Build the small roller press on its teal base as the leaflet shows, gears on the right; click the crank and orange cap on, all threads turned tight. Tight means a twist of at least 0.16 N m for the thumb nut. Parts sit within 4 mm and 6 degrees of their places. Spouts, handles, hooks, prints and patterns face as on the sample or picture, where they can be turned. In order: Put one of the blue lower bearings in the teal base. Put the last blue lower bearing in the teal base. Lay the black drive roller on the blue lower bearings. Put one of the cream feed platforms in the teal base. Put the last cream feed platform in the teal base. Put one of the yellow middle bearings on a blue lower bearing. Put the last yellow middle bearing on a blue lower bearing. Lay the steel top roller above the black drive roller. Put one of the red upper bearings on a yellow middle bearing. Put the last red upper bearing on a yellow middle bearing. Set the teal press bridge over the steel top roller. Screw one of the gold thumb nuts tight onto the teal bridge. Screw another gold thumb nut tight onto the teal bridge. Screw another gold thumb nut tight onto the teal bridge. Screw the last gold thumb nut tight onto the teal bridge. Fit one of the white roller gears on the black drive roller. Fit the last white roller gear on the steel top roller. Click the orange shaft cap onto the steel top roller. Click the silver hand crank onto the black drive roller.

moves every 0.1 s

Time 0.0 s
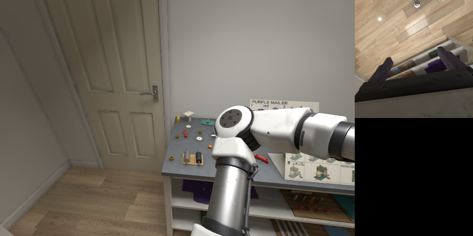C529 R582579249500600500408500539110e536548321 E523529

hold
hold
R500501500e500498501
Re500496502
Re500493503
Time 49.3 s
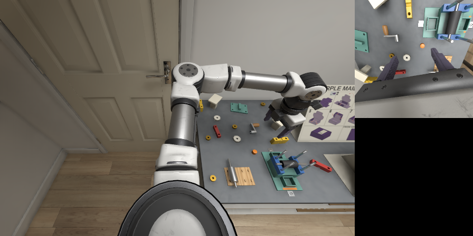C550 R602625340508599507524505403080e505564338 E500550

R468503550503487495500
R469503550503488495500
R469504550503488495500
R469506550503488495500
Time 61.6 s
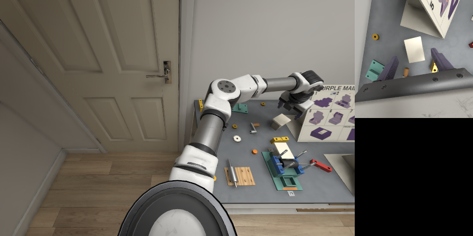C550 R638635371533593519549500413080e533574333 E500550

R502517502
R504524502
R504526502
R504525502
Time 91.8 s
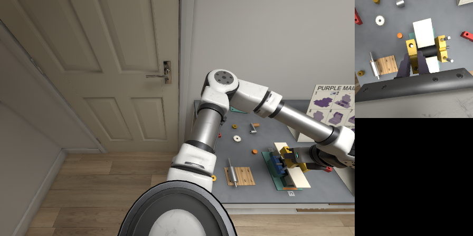C550 R609633312504592539600496500018e530567334 E500550

R498506501502500504500
R498512501504500506500
R498518501503500505500
R498520501
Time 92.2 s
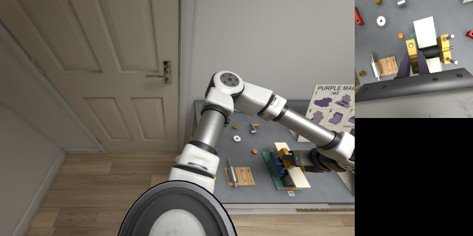C550 R609637312499591542600501500018e533568332 E500550

R498520501
R498518501
R498514501501500502500
R498510501
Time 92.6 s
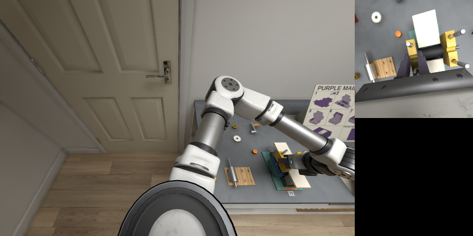C550 R609644312499591542600501500018e534572332 E500550

hold
R498502501
R498501501
hold
R500500500500500500500
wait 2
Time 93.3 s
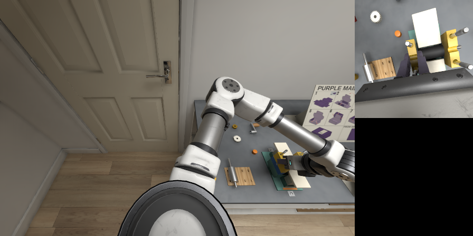C550 R610645312499590543600501500018e535572332 E500550

hold
R500500500500500500511
hold
hold
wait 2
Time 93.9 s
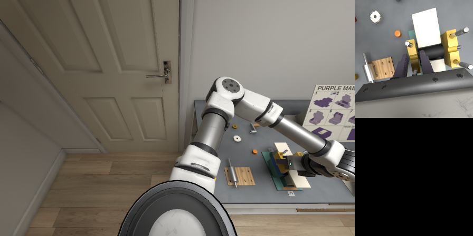C550 R609645312499590543600501500029e535572332 E500550

hold
R499489497500500501500
R498477494
R497463494499500501500
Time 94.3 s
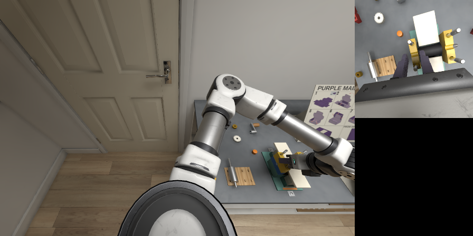C550 R609639310499590543600502500029e535570332 E500550

R493456496498500501523
R476464497495500500500
R457480496490500500500
R446498495487499500500
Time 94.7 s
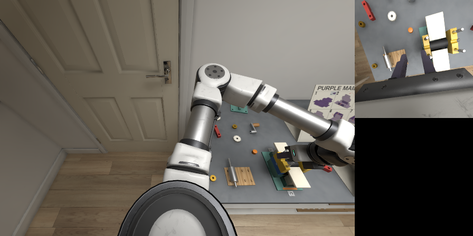C550 R597626309499594534600502499041e524563335 E500550

R443512494486499500500
R444523494486499500500
R447530494485499500500
R451534494486500500500
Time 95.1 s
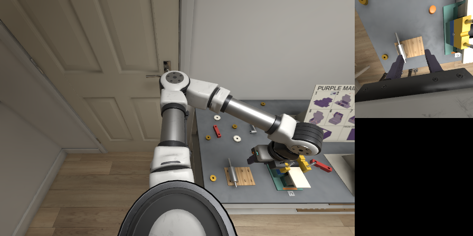C550 R574636306499599514600501500052e498571339 E500550

R456534494487500500500
R465528495489500500500e456526492
R476520496492499501500e470521493
R487511498e486510496
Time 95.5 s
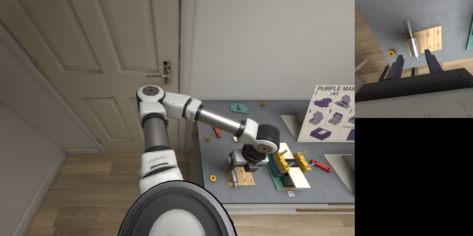C550 R561647304499600500600501500052e478583337 E500550

R496504499499500500500
hold
hold
R501508500
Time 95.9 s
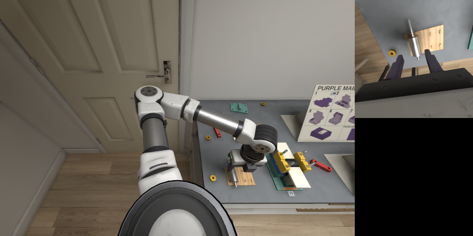C550 R560647304499600500600501500052e477583336 E500550

R501517500500499500500
R502523499
R502524499
R501523499
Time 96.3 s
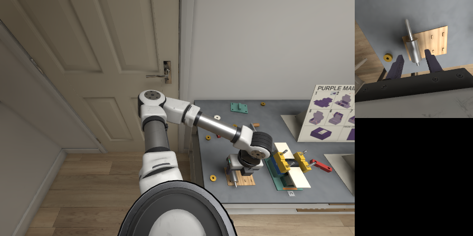C550 R561655304499600500600501501052e478587336 E500550

R500522500501499499500
R500520500
R500517500500500500500
R500510500
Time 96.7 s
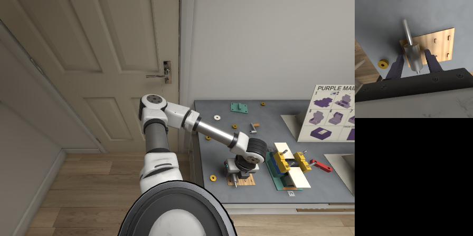C550 R561665304499600500600501502052e478591336 E500550

R500504500
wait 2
R500500500500500500460
R500500500500500500460
R500499500500500500460
hold
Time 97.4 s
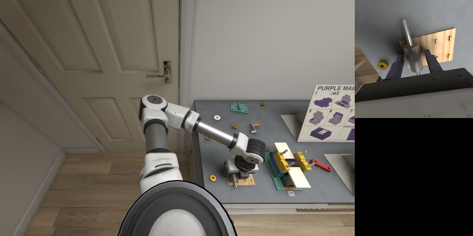C550 R561665304499600500600501501052e478592336 E500550

R500500500500500500460
R500500500500500500465
hold
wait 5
R500490500
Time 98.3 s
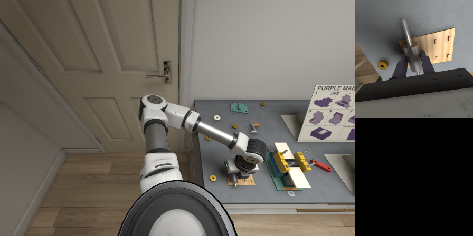C550 R561665304500600500600500501031e478592336 E500550

R500478500
R503467500500503500500
R508459501500507500500
R519457503500516500500
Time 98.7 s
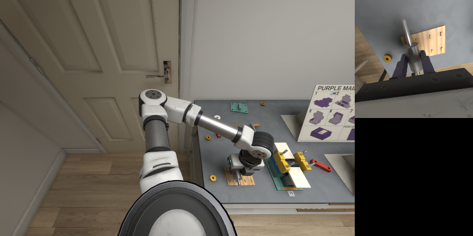C550 R563653304499600500600501497031e479585337 E500550

R530459504500525500500
R538462504500532500500
R542463505500536499500
R545465506500537499500
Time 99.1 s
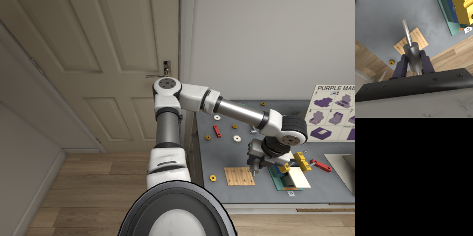C550 R577636306499600500589501455031e494576339 E500550

R545468506500537499500e541489500
R543475505500535499500
R540482505500531499500
R537490505500527500500
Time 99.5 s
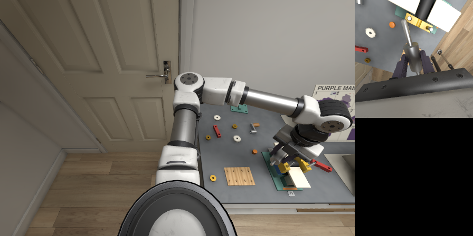C550 R595626308500600500556500417031e511572338 E500550

R536496505500526500500
R540499505501528499500
R544499505501530499500
R538499505500526499500
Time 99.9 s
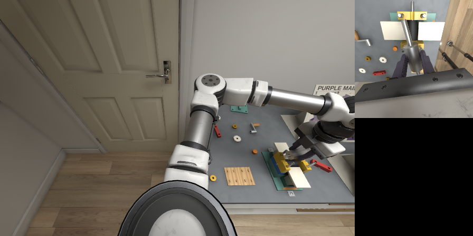C550 R612625310500600500518500402031e526571335 E500550

R528499504500519499500
R514499503500510499500
R505499501
hold
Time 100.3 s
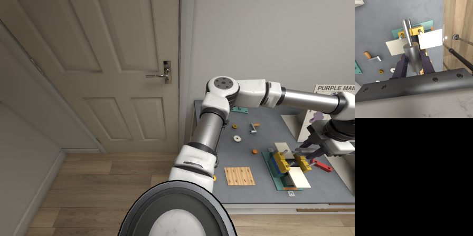C550 R620625311500600500500500400031e533572333 E500550

hold
R499507500
R499515499500500501500
R500523499
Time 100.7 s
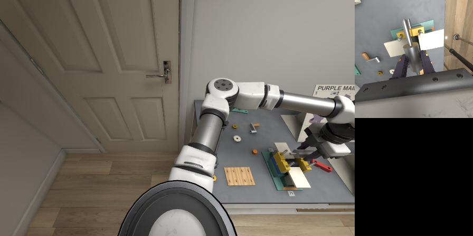C550 R620630311499600500500500400031e533573333 E500550

R500525500
R499522500
R500516500
R500511500
